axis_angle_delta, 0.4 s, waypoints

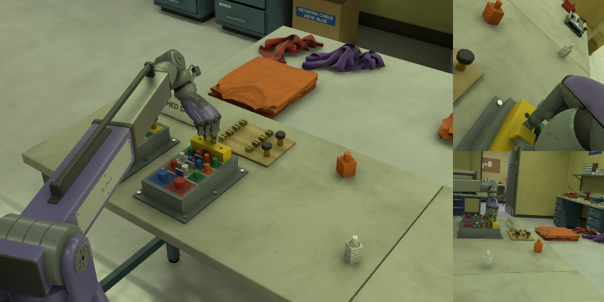R 617 395 109, 0 -1 -100, 37 -93 1, 0, tips 16 38 121, 16 64 122, 7 33 70, -8 29 64, -17 31 57. Base. Camera -58 -935 1115, 39 72 -58, 87 -50 -3

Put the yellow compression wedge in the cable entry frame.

position: 0.0 -0.1 -0.9; gripper: 0.0; thumb: 0.2 1.3 -0.5; index: 0.2 -1.3 -0.3; middle: 0.0 -0.1 0.1; ring: 0.0 0.0 -0.1; little: 0.0 0.0 0.1
base: 0.0 0.0 0.0
